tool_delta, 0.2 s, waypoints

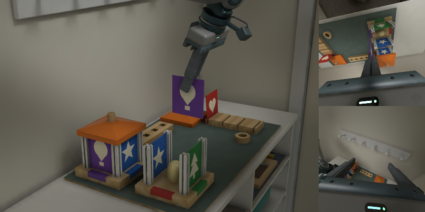R 234 -46 1244, -85 50 17, 20 0 98, 128. L 66 315 1028, -32 92 22, -55 1 -84, 2. Camera 577, 0 34 94, 100 1 0

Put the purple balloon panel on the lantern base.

R500499500500500500500 L514523521497501495498
